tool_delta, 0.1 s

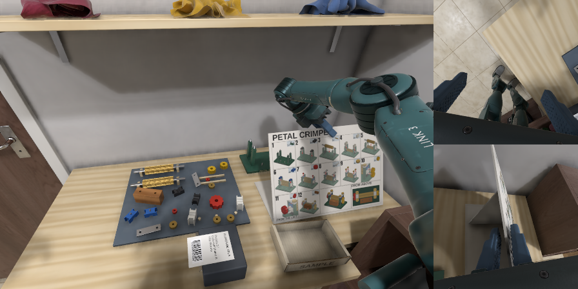R 376 347 552, 75 62 -21, 17 -49 -86, 16. L -426 295 102, 0 100 0, 64 0 77, 110. Base. Head -21 36. Camera 593, 0 58 81, 100 0 0

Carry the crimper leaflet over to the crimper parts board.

R500500500500500500494 B500500500
